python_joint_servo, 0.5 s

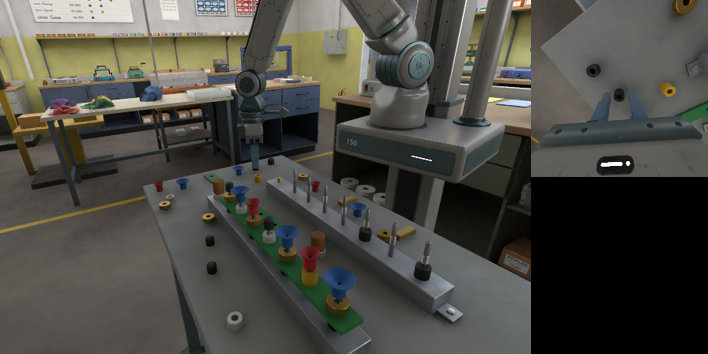R joints 24 37 -13 123 21 22 -19, 398 -241 25, 0 0 -100, 59 81 0, 33. Torso joints 530. Base. Camera 887 412 326, -58 -72 -40, -77 64 -4
arm.servo_j([0.420, 0.643, -0.232, 2.147, 0.367, 0.386, -0.323])
arm.gripper.move(0.033)
torso.move(0.530)
base.move(0.000, 0.000, 0.000)

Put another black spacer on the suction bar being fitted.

arm.servo_j([0.433, 0.664, -0.217, 2.148, 0.375, 0.361, -0.332])
